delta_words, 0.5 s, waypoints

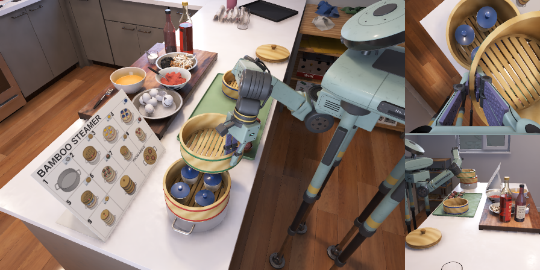R 89 605 543, -16 98 -11, -55 0 84, 10. Base. Camera 809, 0 68 73, 100 0 0

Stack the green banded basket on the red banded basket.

R left 45 near 102 cw 1 close 10 B500500500
